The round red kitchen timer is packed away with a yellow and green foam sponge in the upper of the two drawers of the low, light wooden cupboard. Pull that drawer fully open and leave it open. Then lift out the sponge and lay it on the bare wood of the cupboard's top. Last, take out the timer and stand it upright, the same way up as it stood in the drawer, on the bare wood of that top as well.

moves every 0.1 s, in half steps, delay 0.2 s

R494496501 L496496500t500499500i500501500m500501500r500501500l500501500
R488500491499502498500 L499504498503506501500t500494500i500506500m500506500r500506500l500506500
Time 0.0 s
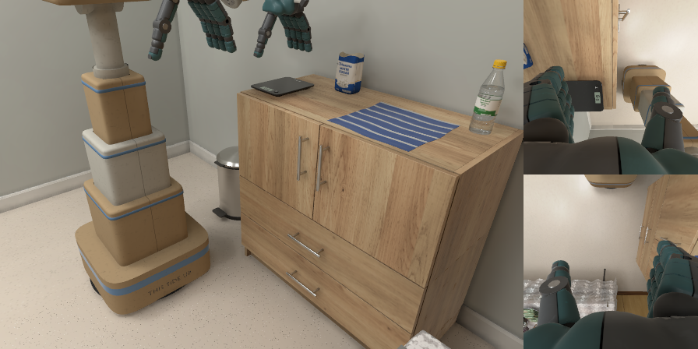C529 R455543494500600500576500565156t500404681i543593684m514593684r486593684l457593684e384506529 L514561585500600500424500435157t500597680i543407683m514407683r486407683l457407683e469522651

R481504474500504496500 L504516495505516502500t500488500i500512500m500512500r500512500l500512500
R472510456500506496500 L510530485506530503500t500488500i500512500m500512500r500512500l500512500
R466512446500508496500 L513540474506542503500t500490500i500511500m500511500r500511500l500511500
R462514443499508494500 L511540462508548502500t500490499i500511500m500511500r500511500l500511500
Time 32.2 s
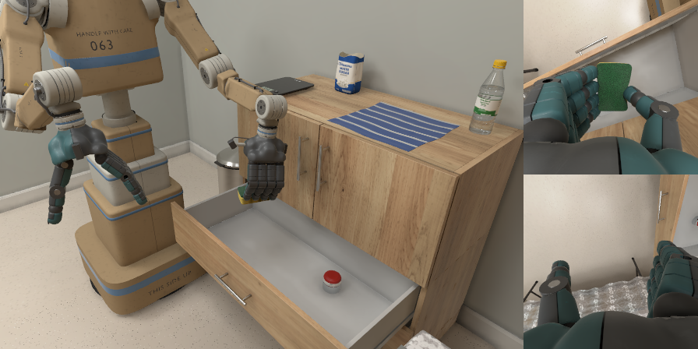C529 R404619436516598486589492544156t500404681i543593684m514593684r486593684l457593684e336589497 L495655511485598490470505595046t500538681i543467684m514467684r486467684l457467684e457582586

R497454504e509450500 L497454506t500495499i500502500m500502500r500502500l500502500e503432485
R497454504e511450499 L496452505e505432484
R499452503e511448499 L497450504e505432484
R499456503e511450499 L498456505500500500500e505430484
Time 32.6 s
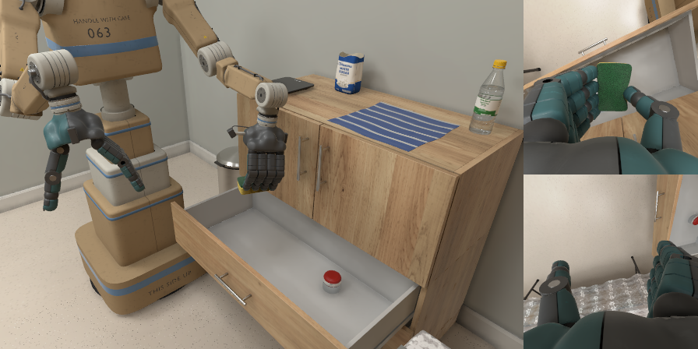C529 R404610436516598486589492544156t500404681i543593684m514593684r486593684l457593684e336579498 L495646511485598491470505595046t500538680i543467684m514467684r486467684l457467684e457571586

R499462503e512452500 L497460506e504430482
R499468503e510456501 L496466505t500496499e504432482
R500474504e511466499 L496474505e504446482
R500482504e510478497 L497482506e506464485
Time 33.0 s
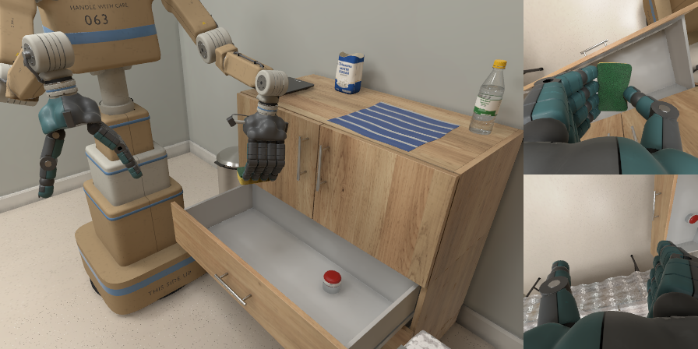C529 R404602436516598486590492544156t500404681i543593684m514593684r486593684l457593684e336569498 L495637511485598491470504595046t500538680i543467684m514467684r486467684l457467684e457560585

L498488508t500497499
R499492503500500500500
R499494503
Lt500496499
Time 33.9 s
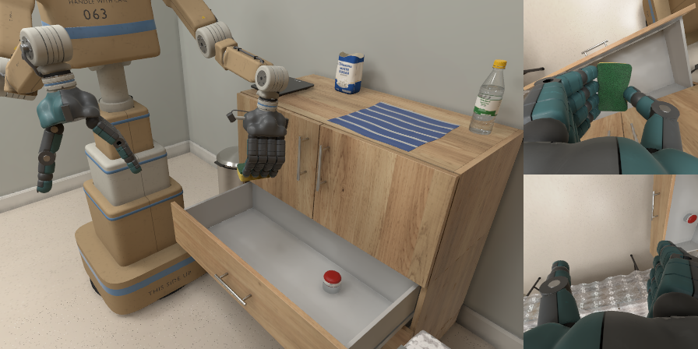C529 R404600436516598486589492544156t500404681i543593684m514593684r486593684l457593684e336565499 L495635511485598491470504595045t500538680i543467684m514467684r486467684l457467684e457555585

L538442541500492500500
L546432550500492500500
L548424554498492501500
L549422557500490500500
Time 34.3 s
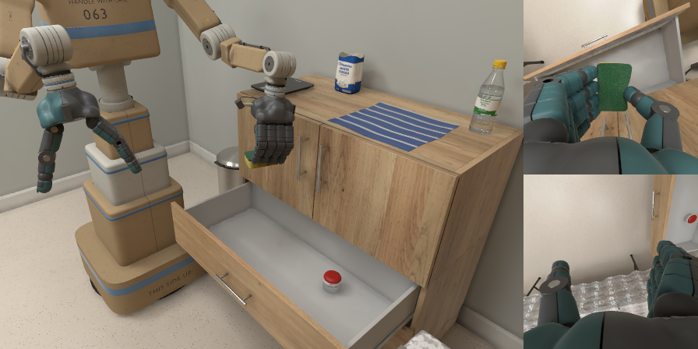C529 R404599436516598486589492544156t500404681i543593684m514593684r486593684l457593684e336565499 L503625518486598490465505594045t500538680i543467684m514467684r486467684l457467684e460558591

L549424557501488502500
L553426560501488502500
L556430561501488502500
L558438564503486501500
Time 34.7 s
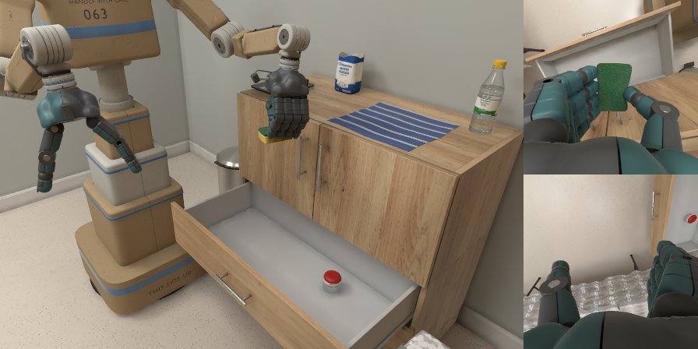C529 R404599436516598486590492544156t500404681i543593684m514593684r486593684l457593684e336565499 L514609530487598488458505591045t500538680i543467684m514467684r486467684l457467684e468558601

L562446569503484501500
L564460572501484502500
L566474576500486500500
L567484577500486500500
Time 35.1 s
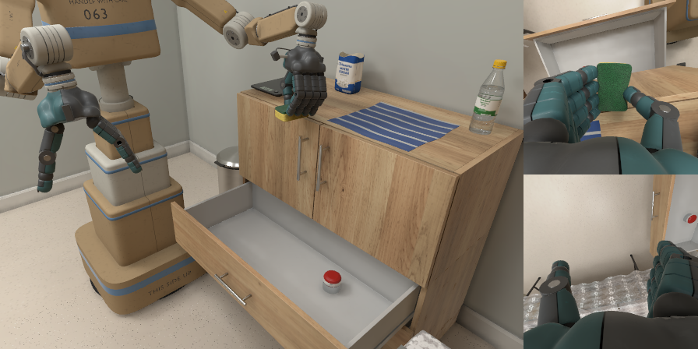C529 R404599436516598486589492544156t500404681i543593684m514593684r486593684l457593684e336565499 L527597544487598488449504586045t500538680i543467684m514467684r486467684l457467684e478552610

L566492580500486500500
L563498577501486497500
L558506573501488497500
L545510562500490500500
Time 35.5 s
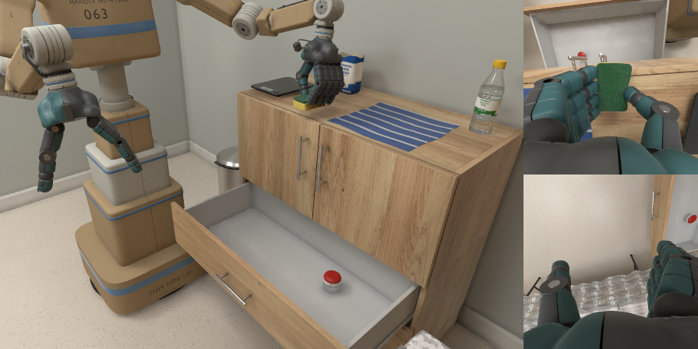C529 R404599436516598486589492544156t500404681i543593684m514593684r486593684l457593684e336565499 L543595561488598486440504580045t500538680i543467684m514467684r486467684l457467684e485545620

L531514545500494500500
L516518525499496498500
L500520509
L495520503501500497500
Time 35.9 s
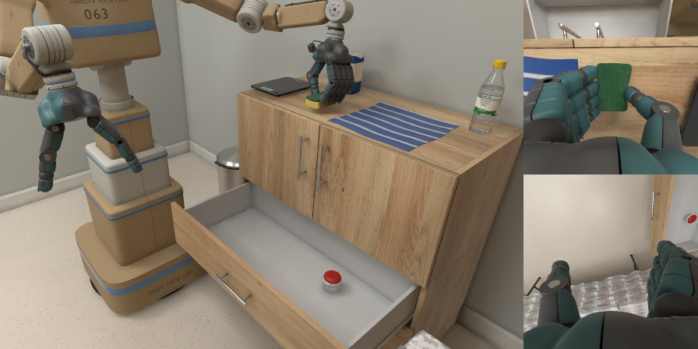C529 R404599436516598486590492544156t500404681i543593684m514593684r486593684l457593684e336565499 L553598573488598485435504576045t500538680i543467684m514467684r486467684l457467684e488540625

L494522501
L494514501t500498500i500499500m500499500r500499500l500499500
Lt500507501i500491500m500491500r500491500l500491500
Lt500514501i500485500m500485500r500485500l500485500
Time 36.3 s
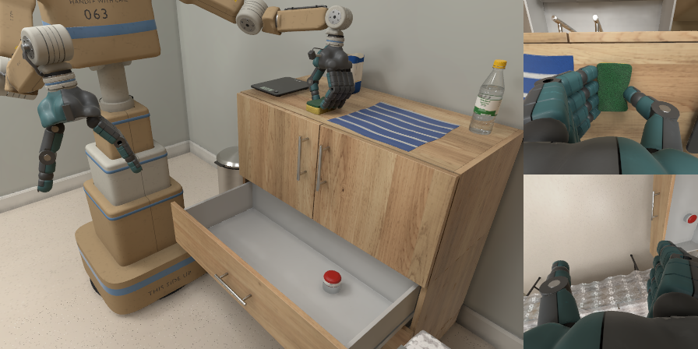C529 R404599436516598486590492544156t500404681i543593684m514593684r486593684l457593684e336565499 L554604573489598485435504576045t500538680i543467684m514467684r486467684l457467684e488542625

Lt500515500i500485500m500485500r500485500l500485500
Lt500514499r500489499
Lt500508500r500495500
Lt500503500
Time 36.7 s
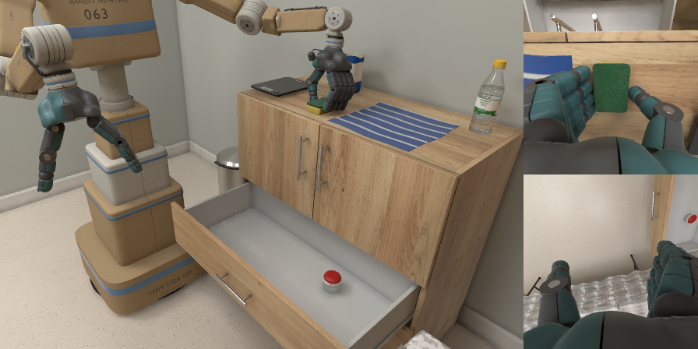C529 R404599436516598486590492544156t500404681i543593684m514593684r486593684l457593684e336565499 L554604574489598485435504576072t500549681i543452684m514452684r486452684l457452684e488542625

hold
hold
L496474502
L497450504
L498428505
